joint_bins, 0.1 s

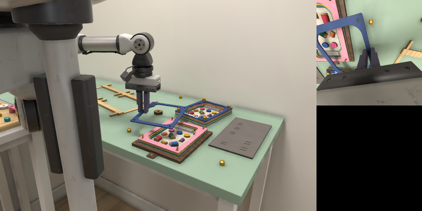R joints -45 103 76 131 72 92 99, 559 -133 62, 1 0 -100, 12 99 0, 11. Torso joints 543. Base. Camera -205 -377 371, 91 23 -35, 25 -97 1

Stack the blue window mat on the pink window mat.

136 128 127 131 126 126 125 14 128 128 128 128
